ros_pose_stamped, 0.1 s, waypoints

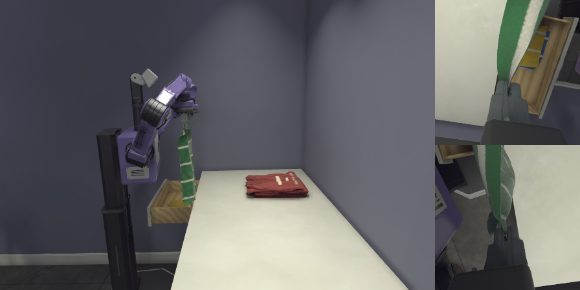R 287 -118 1258, 1 3 -100, 99 -14 0, 2. L 320 108 1223, -1 -3 -100, -99 14 0, 2. Base. Camera 283 -1547 1456, 11 97 -21, 99 -12 -3
right_pose: {position: {x: 0.2869, y: -0.1185, z: 1.2577}, orientation: {x: -0.755, y: -0.655, z: -0.014, w: 0.011}}
right_gripper: {position: 0.0021}
left_pose: {position: {x: 0.3200, y: 0.1080, z: 1.2227}, orientation: {x: 0.655, y: -0.755, z: 0.009, w: 0.014}}
left_gripper: {position: 0.0024}
base: {forward: 0.0000, left: 0.0000, turn_left: 0.000}

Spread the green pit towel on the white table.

right_pose: {position: {x: 0.2875, y: -0.1183, z: 1.2581}, orientation: {x: -0.756, y: -0.655, z: -0.014, w: 0.012}}
right_gripper: {position: 0.0054}
left_pose: {position: {x: 0.3206, y: 0.1079, z: 1.2222}, orientation: {x: 0.655, y: -0.755, z: 0.008, w: 0.014}}
left_gripper: {position: 0.0010}
base: {forward: 0.0001, left: 0.0000, turn_left: -0.001}
